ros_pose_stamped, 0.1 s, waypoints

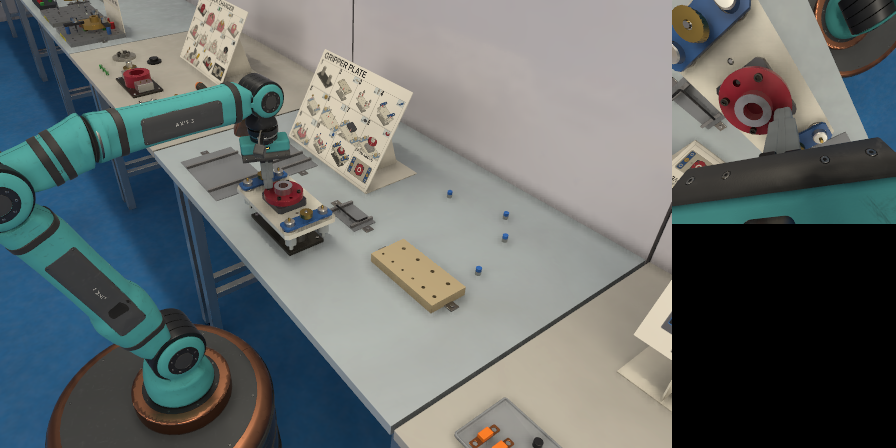R 370 97 987, 0 0 -100, -99 14 0, 0. Base. Camera 110 -1021 1700, 29 75 -59, 93 -37 -1
pose: {position: {x: 0.3699, y: 0.0970, z: 0.9866}, orientation: {x: -0.657, y: 0.754, z: -0.001, w: 0.000}}
gripper: {position: 0.0000}
base: {forward: 0.0000, left: 0.0000, turn_left: 0.000}

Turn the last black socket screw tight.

pose: {position: {x: 0.3688, y: 0.0974, z: 0.9837}, orientation: {x: -0.159, y: 0.987, z: -0.001, w: 0.000}}
base: {forward: -0.0003, left: -0.0009, turn_left: 0.000}
